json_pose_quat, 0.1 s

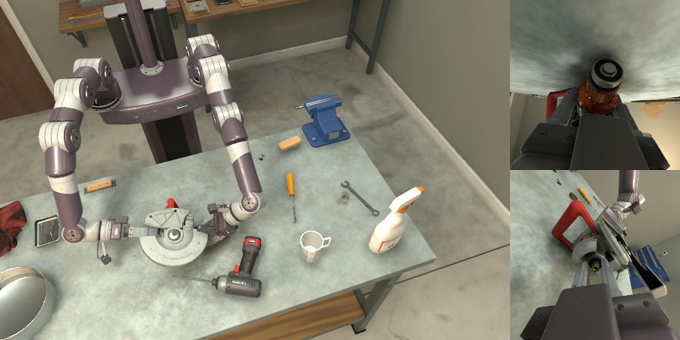R 560 -122 985, 17 93 -32, 57 17 81, 24. L 591 24 934, -7 -78 -62, 98 -18 11, 62. Base. Camera 1210 42 2007, -60 16 -78, 30 95 -3
{"right": {"position": [0.560, -0.122, 0.985], "rotation": [0.106, -0.293, -0.758, -0.573], "gripper": 0.024}, "left": {"position": [0.591, 0.024, 0.934], "rotation": [0.315, 0.707, 0.558, -0.299], "gripper": 0.062}, "base": [0.000, 0.000, 0.000]}

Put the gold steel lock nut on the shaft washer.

{"right": {"rotation": [-0.027, -0.111, -0.803, -0.585]}, "left": {"position": [0.591, 0.024, 0.933], "rotation": [0.315, 0.707, 0.559, -0.299], "gripper": 0.052}}
